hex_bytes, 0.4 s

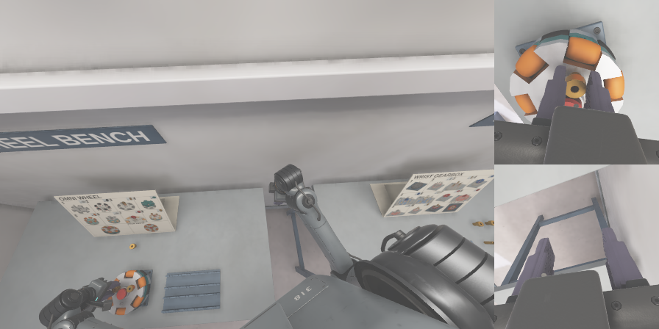R 129 691 176, 0 100 0, 7 0 100, 56. L -564 846 -184, 0 100 0, 39 0 92, 25. Base. Camera 1808, 0 91 42, 100 0 0

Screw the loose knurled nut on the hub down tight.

80080080080080080066D7F782D8018157F7E2BE44800800800
